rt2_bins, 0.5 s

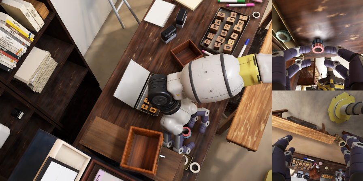R 550 -60 202, 7 16 -98, -93 37 0, 202, tips 29 -117 235, 29 116 235, -29 116 235, -29 -116 235. L 467 626 31, -36 -26 -90, 59 -81 0, 49, tips 29 37 212, 29 -38 212, -29 -37 211, -29 37 212. Camera 200 794 1279, 40 0 -92, -29 -95 -12

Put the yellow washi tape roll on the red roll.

0 128 128 128 128 128 128 0 128 128 128 128 128 128 128 128 128 128 128 128 131 126 139 128 128 128 193 128 128 128 128 128 128 128 128 128 128 128 128
